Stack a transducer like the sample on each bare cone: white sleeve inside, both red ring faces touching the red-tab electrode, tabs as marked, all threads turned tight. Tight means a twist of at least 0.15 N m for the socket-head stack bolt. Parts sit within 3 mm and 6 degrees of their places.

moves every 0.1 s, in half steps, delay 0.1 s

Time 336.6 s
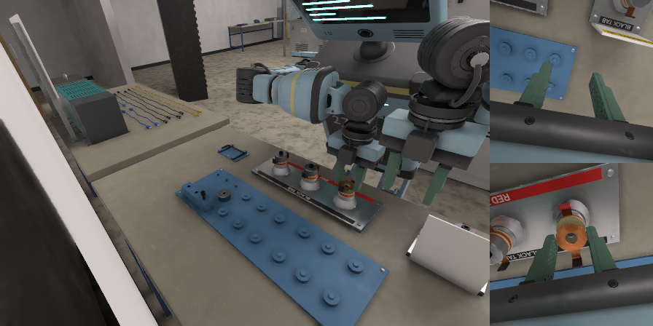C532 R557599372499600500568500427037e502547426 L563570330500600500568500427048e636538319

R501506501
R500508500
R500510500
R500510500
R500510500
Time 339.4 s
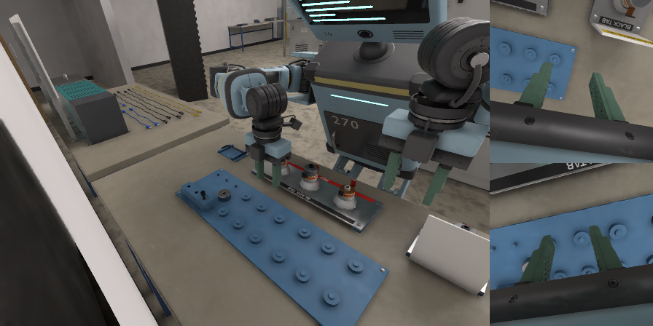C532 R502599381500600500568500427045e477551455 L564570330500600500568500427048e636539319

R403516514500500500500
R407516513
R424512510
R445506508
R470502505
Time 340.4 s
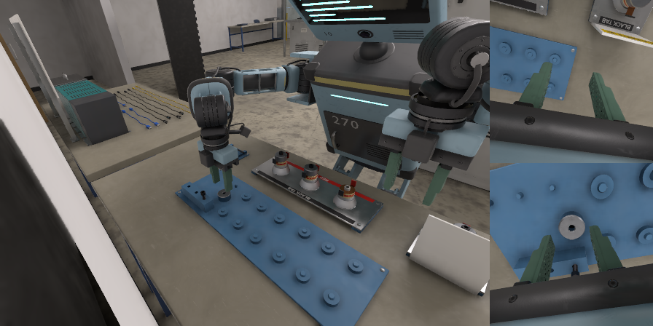C532 R476604385500600500568500427045e474554462 L564570330500600500568500427048e636539319

R501546501
R500538500
R500524500
R501510499
hold
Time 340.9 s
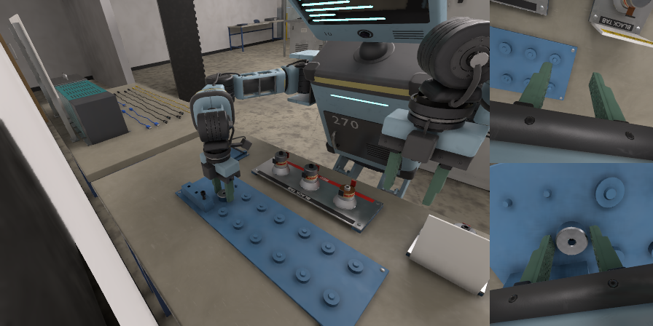C532 R476613385500600500568500427045e474559462 L563570330500600500568500427048e636539319

hold
R500500500500500500484
hold
hold
hold
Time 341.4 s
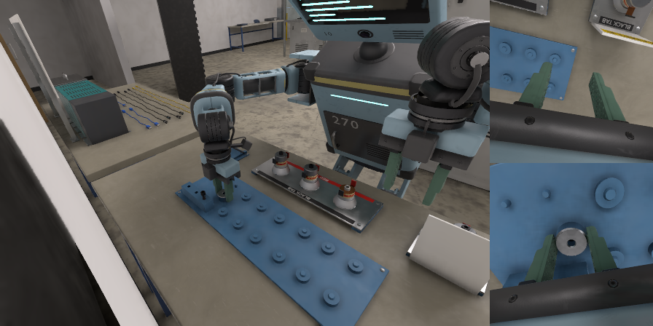C532 R476613385500600500568500427038e474559462 L563570330500600500568500427048e636539319

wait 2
R504482499e501484499
R514462497
R542450491
R569454486
R585458482
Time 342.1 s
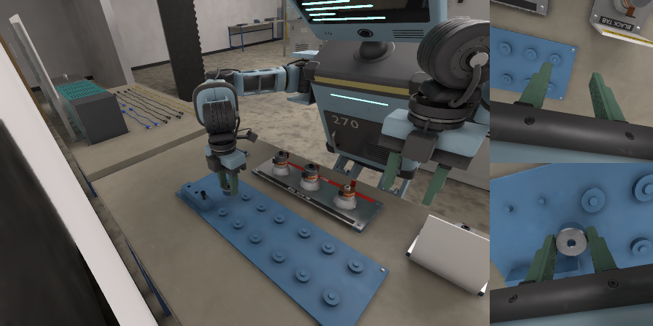C532 R485604384500600500568500427038e475554460 L563570330500600500568500427048e636538319

R590466481
R593470481
R594474480
R594478480
R596480478e530476451
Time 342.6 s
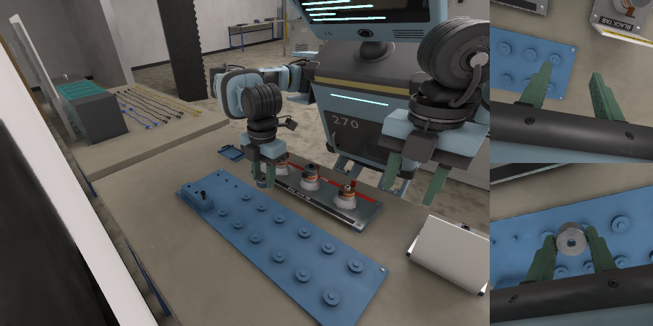C532 R510597378500600500568500427038e481550449 L563570330500600500568500427048e636538319

R597480480
R597484480
R597486480
R597492480
R594496480
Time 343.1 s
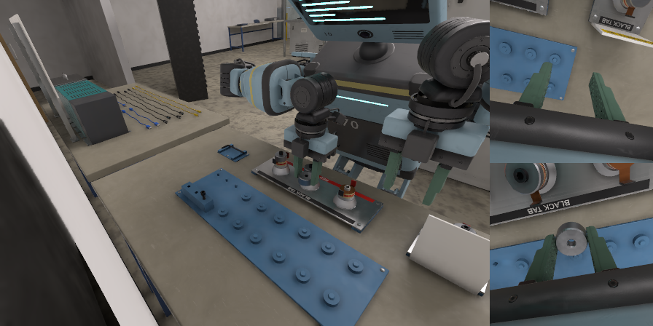C532 R537593373500600500568500427038e492545435 L563570330500600500568500427048e636539319

R589502480
R572506483
R551510491
R525508497
hold
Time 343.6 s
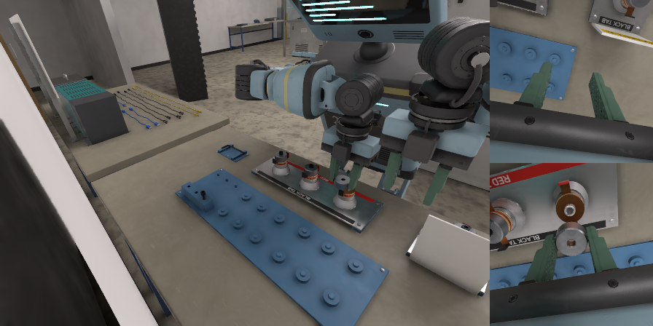C532 R553595369500600500568500427038e502545426 L564570330500600500568500427048e636539319

R500500500
hold
hold
R506502506
R513506512
R516508515
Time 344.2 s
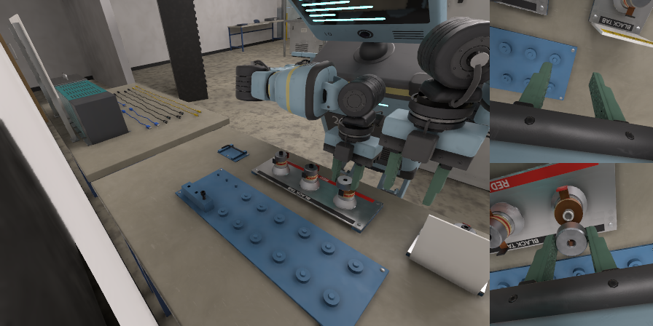C532 R554595370500600500568500427038e502545426 L563570330500600500568500427048e636539319

R514508514
R512508511
R509508508
R504508504
R501506501
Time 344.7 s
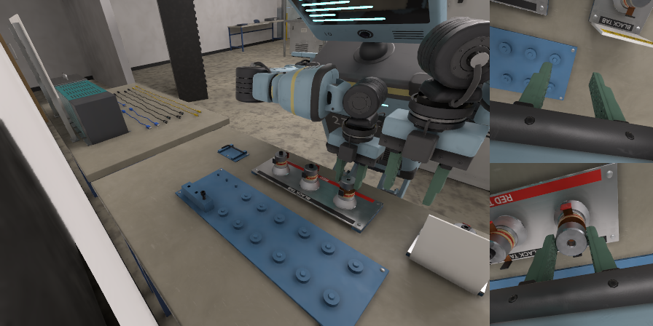C532 R558598373500600500568500427038e502547426 L563570330500600500568500427048e636539319

R501508501
R500508500
R500506500
R500504500
R500504500
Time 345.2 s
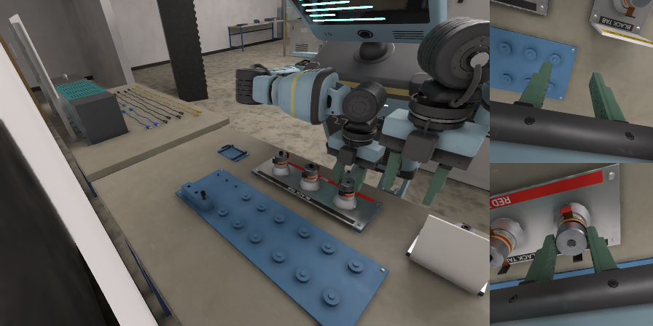C532 R558600373500600500568500427038e502548426 L563570330500600500568500427048e636539319

R500506500
hold
hold
hold
R500500500500500500510
R500500500500500500508
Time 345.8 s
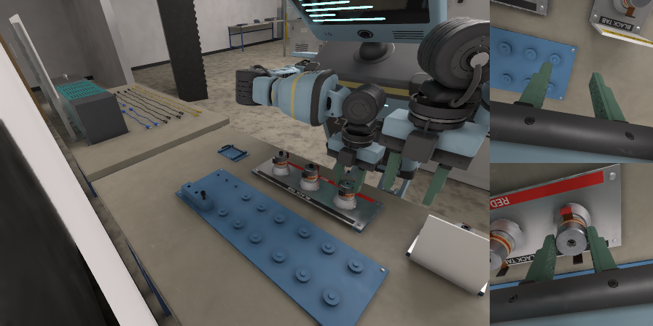C532 R558601373500600500568500427038e502548426 L563570330500600500568500427048e636539319

hold
hold
R500490500
R500470500
R486454500
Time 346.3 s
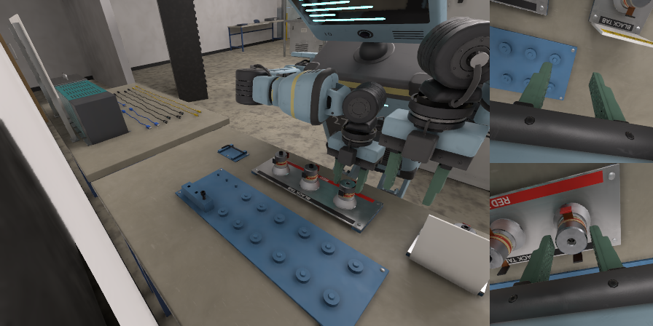C532 R558599373500600500568500427046e502548426 L563570330500600500568500427048e636539319

R460450501
R432458501500500500480e468478533
R408472503e457484545
R395488505
R393498505
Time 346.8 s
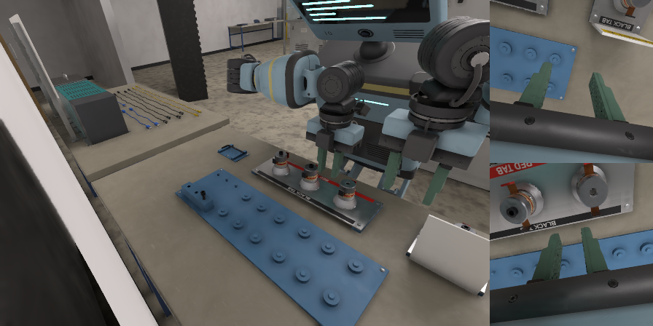C532 R538589374500600500568500427026e493543435 L564570330500600500568500427048e636539319

R394500503
R394506503
R393508505
R393510505
R393512505
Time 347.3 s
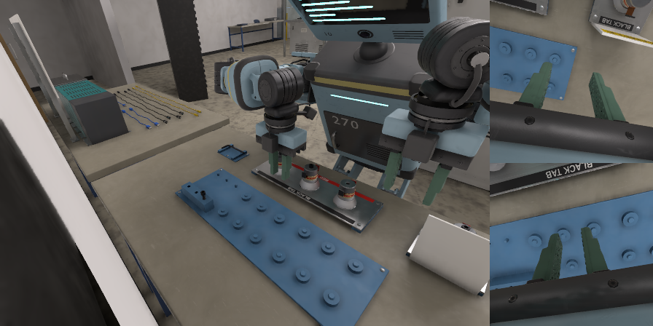C532 R509590375500600500569500427026e483546447 L563570330500600500568500427048e636539319

R394514503
R394514503
R393514505
R394514503
R397514503
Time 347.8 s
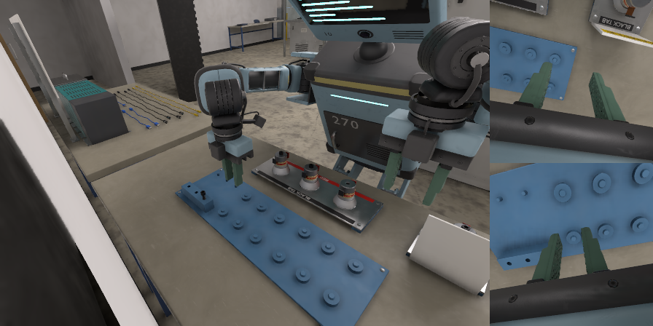C532 R480594376500600500568500427026e479550452 L563570330500600500568500427048e636539319

R410512502
R429508501
R455504501
R480500500
hold
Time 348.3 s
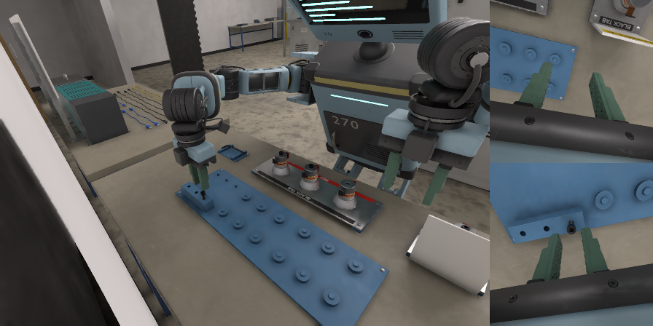C532 R464596377500600500569500427026e479551452 L563570330500600500568500427048e636539319

hold
hold
R503516500
R503530500
R501534501
R500526500
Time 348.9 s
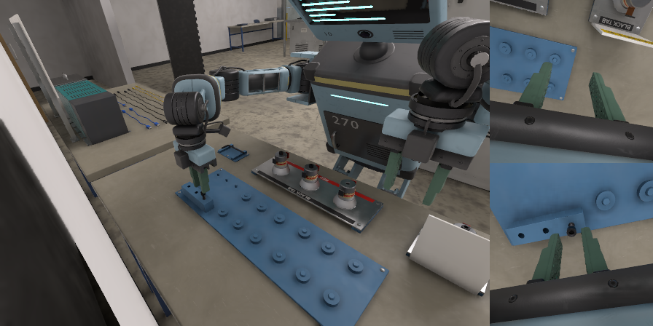C532 R464599377500600500568500427026e479554452 L563570330500600500568500427048e636539319

R500516500
R500508500
hold
hold
R500500500501500499474
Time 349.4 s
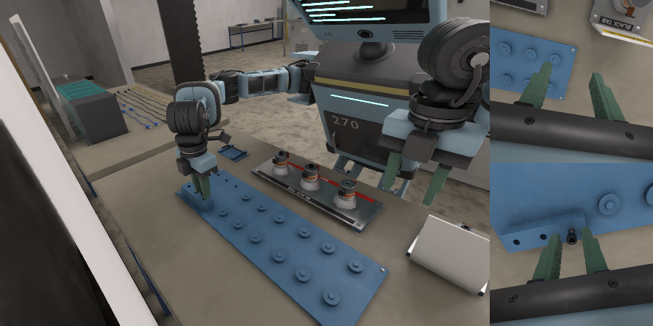C532 R464603377500600500568500427026e479555452 L563570330500600500568500427048e636539319

hold
R500500500500500500500
R500500500
hold
hold
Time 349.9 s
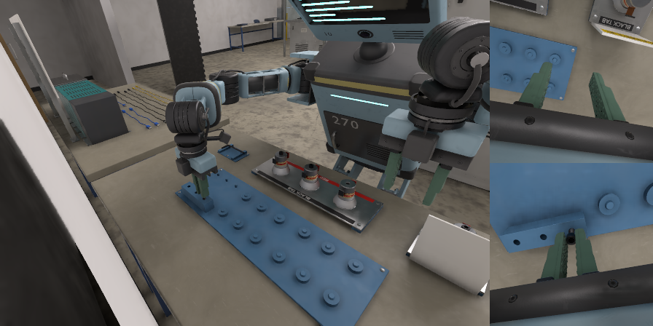C532 R464603377500600500568500427012e479555452 L563570330500600500568500427048e636539319

R500480500
R500458500
R500444500e506468494
R503444500e508464494 Le501494501
R513446498
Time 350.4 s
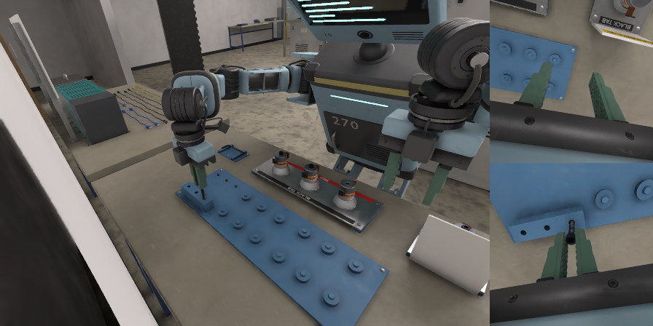C532 R464592377500600500569500427012e480549451 L564570330500600500568500427048e636538320

R528448497500496500500
R559464499500492500500
R589474497500490500500
R605482498500490500500
R609488497501488499500
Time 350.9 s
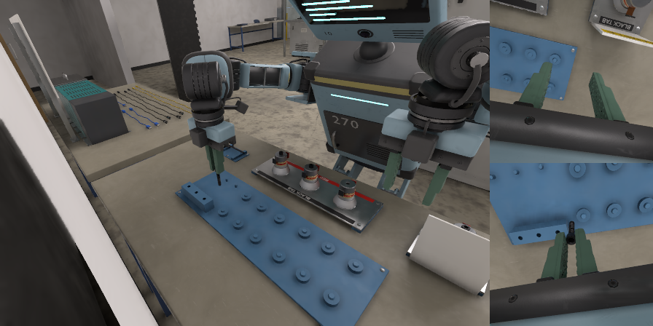C532 R482583376499600500573500432012e481544452 L563570330500600500568500427048e636538320

R609492497501488499500
R610494495501488499500
R610496495499488499500
R609498497499488499500
R609498497500488500500
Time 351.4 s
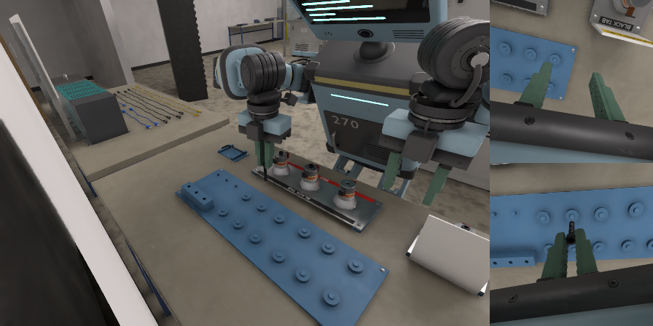C532 R509582375500600500580500440012e484542447 L564570330500600500568500427048e636538320

R609498497501488499500e533484460
R609500497501488499500
R609500497500488500500
R607502495499488499500
R602500495499490499500
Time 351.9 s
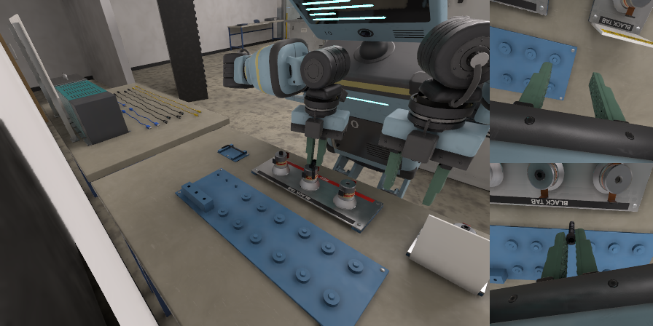C532 R542581374500600500587500450012e495539434 L563570330500600500568500427048e636538320

R583500497500492500500
R562500499500494500500
R531500499
R508500500
hold
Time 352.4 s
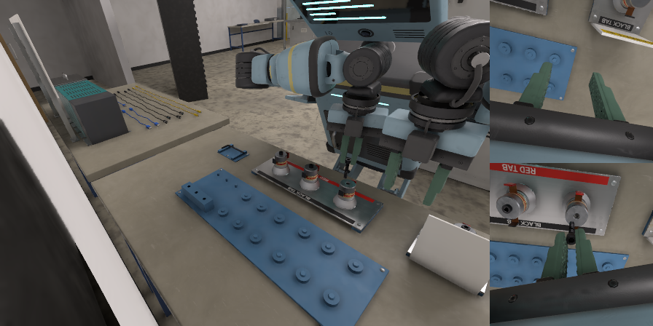C532 R555582374499600500589500454012e502538428 L564570330500600500568500427048e636538320

R500500500500498500500
hold
hold
R506508500
R513514498
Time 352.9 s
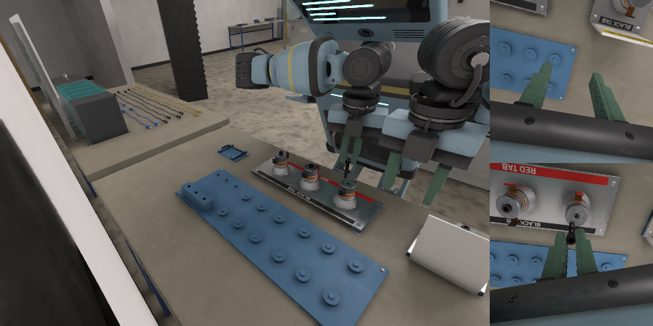C532 R556582374500600500589500455012e502539428 L563570330500600500568500427048e636538320

R513514498
R507510498
R501508501
R500506500
R500508500
